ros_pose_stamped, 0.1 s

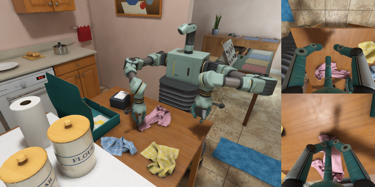R 593 -32 53, 0 0 -100, -71 -70 0, 1, tips 0 -6 148, 8 6 148, -8 5 148. L 434 279 129, 0 0 -100, 86 50 0, 36, tips 0 26 146, 23 -13 147, -23 -13 147. Base. Camera 1215 463 710, -69 -53 -50, -61 80 -1
right_pose: {position: {x: 0.5927, y: -0.0325, z: 0.0526}, orientation: {x: -0.922, y: 0.387, z: 0.001, w: 0.002}}
right_gripper: {position: 0.0007}
right_thumb: {thumb_x: 0.0000, thumb_y: -0.0061, thumb_z: 0.1479}
right_index: {index_x: 0.0076, index_y: 0.0055, index_z: 0.1482}
right_middle: {middle_x: -0.0079, middle_y: 0.0053, middle_z: 0.1478}
left_pose: {position: {x: 0.4341, y: 0.2788, z: 0.1294}, orientation: {x: -0.499, y: -0.867, z: 0.000, w: 0.002}}
left_gripper: {position: 0.0364}
left_thumb: {thumb_x: 0.0000, thumb_y: 0.0258, thumb_z: 0.1464}
left_index: {index_x: 0.0230, index_y: -0.0134, index_z: 0.1468}
left_middle: {middle_x: -0.0228, middle_y: -0.0129, middle_z: 0.1465}
base: {forward: 0.0000, left: 0.0000, turn_left: 0.000}

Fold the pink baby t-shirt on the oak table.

right_pose: {position: {x: 0.5924, y: -0.0440, z: 0.0713}, orientation: {x: -0.922, y: 0.387, z: 0.001, w: 0.001}}
right_gripper: {position: 0.0487}
right_thumb: {thumb_x: 0.0000, thumb_y: 0.0275, thumb_z: 0.1229}
right_index: {index_x: -0.0299, index_y: -0.0177, index_z: 0.1105}
right_middle: {middle_x: 0.0301, middle_y: -0.0176, middle_z: 0.1108}
left_pose: {position: {x: 0.4341, y: 0.2789, z: 0.1294}, orientation: {x: -0.499, y: -0.867, z: 0.000, w: 0.003}}
left_gripper: {position: 0.0368}
left_thumb: {thumb_x: 0.0000, thumb_y: 0.0259, thumb_z: 0.1464}
left_index: {index_x: 0.0238, index_y: -0.0139, index_z: 0.1468}
left_middle: {middle_x: -0.0230, middle_y: -0.0132, middle_z: 0.1467}
base: {forward: 0.0001, left: 0.0000, turn_left: 0.000}
